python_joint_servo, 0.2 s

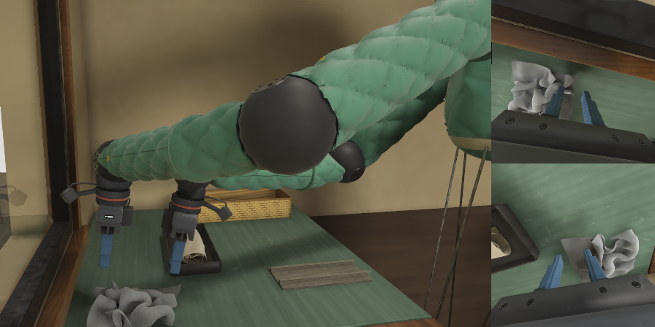R joints 42 -15 -65 67 26 -88 33, 681 414 69, 16 12 -98, -54 84 2, 41. L joints 49 57 -66 89 61 -76 -111, 799 500 92, 12 9 -99, 62 -78 0, 33. Torso joints 824. Base. Camera 140 1219 467, 41 -89 -18, -91 -42 1
right.servo_j([0.726, -0.267, -1.132, 1.174, 0.446, -1.527, 0.582])
right.gripper.move(0.041)
left.servo_j([0.861, 1.003, -1.145, 1.555, 1.057, -1.318, -1.932])
left.gripper.move(0.033)
torso.move(0.824)
base.move(0.000, 0.000, 0.000)

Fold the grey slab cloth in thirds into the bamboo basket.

right.servo_j([0.744, -0.273, -1.157, 1.134, 0.484, -1.504, 0.616])
left.servo_j([0.852, 0.997, -1.148, 1.527, 1.063, -1.302, -1.950])
torso.move(0.822)
